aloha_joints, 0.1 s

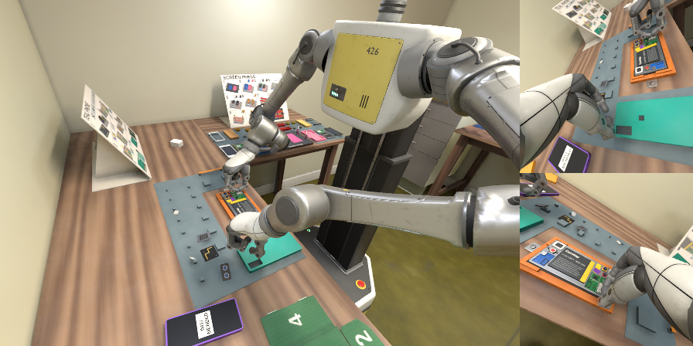R joints 12 34 -59 129 -6 -84 73, 446 -103 21, 1 14 -99, 100 -2 0, 0, tips 19 44 122, 20 56 123, 7 47 78, -11 43 69. L joints 56 63 -88 119 47 -30 25, 547 161 54, 0 0 -100, -50 87 0, 1, tips 18 -38 122, 19 -64 124, 7 -47 80, -11 -44 71. Torso joints 735. Base. Camera 744 495 528, -45 -71 -54, -86 50 7
[0.984, 1.103, -1.540, 2.071, 0.822, -0.521, 0.433, 0.01, 0.018, -0.038, 0.122, 0.019, -0.064, 0.124, 0.007, -0.047, 0.080, -0.011, -0.044, 0.071, 0.203, 0.595, -1.025, 2.258, -0.099, -1.464, 1.277, 0.00, 0.019, 0.044, 0.122, 0.020, 0.056, 0.123, 0.007, 0.047, 0.078, -0.011, 0.043, 0.069, 0.735, 0.000, 0.000, 0.000]

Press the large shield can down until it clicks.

[0.985, 1.103, -1.541, 2.070, 0.824, -0.520, 0.432, 0.01, 0.017, -0.038, 0.123, 0.018, -0.063, 0.124, 0.007, -0.047, 0.080, -0.011, -0.044, 0.071, 0.194, 0.594, -1.029, 2.243, -0.106, -1.448, 1.279, 0.00, 0.019, 0.053, 0.118, 0.022, 0.047, 0.119, 0.007, 0.047, 0.075, -0.011, 0.043, 0.067, 0.735, 0.000, 0.000, 0.000]
